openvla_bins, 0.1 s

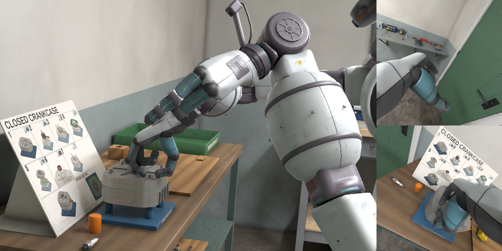R -95 132 1524, -6 98 18, -98 -9 17, 9, tips 24 37 133, 27 78 135, 9 54 87. L -44 -27 1007, -82 52 23, 15 -20 97, 68, tips 21 2 153, 21 -118 155, 9 -54 93. Base. Camera 1380, 7 -98 -17

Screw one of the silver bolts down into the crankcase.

128 128 128 130 94 121 20 128 128 128 128 128 128 128 128 128 128 128 128 128 128 128 145 128 128 128 128 128 128 128 128 128 128 128 128
